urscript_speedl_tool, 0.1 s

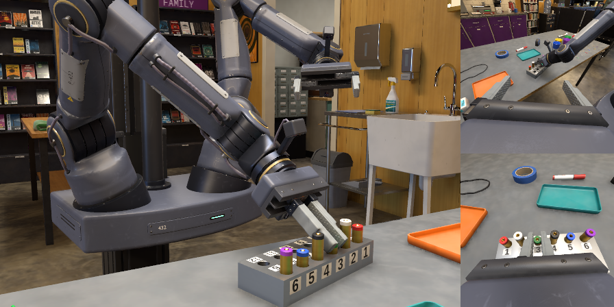R 143 219 618, 55 59 -59, -73 0 -68, 15. L 203 21 971, -17 37 -91, -98 5 21, 110. Camera 1094, 0 15 99, 100 1 0

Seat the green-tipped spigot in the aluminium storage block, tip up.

speedl(in_tool([0.016, 0.002, -0.010, 0.00, 0.00, 0.00]), a=5) # right
rq_move(255) # right
speedl(in_tool([0.000, 0.000, 0.000, 0.00, 0.00, 0.00]), a=5) # left
rq_move(0) # left
